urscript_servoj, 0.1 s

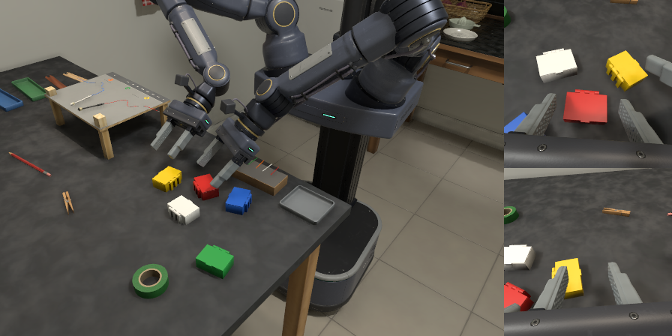R joints 34 61 41 118 19 -61 117, 580 -185 69, 87 -4 -50, -5 -100 0, 50. L joints 0 63 28 101 45 -31 98, 572 -53 55, 62 -36 -70, -50 -86 0, 78. Torso joints 497. Camera 1122 426 603, -67 -44 -59, -57 82 2
servoj([0.6008, 1.0647, 0.7075, 2.0525, 0.3240, -1.0635, 2.0441]) # right
rq_move(140) # right
servoj([0.0075, 1.0966, 0.4956, 1.7634, 0.7852, -0.5478, 1.7126]) # left
rq_move(73) # left
set_torso([0.497])

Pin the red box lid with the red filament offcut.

servoj([0.0218, 1.1441, 0.4975, 1.7400, 0.7391, -0.5582, 1.7272]) # left
